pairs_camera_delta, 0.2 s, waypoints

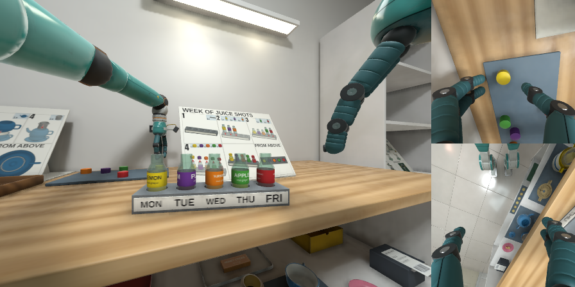R 188 -4 112, 0 100 0, -70 0 72, 126, tips 0 -75 146, 12 74 147, -12 74 147. L -248 52 638, 0 100 0, 12 0 -99, 62, tips 0 40 145, 12 -38 146, -12 -39 147. Base. Head 46 0. Camera 126, 0 -100 0

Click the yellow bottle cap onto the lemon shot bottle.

L: position x=-1 y=+9 z=-2 grip=-10 thumb thumb_x=+0 thumb_y=-5 thumb_z=+0 index index_x=+0 index_y=+5 index_z=+0 middle middle_x=+0 middle_y=+5 middle_z=+0 | base forward=+0 left=+0 turn_left=+0.0
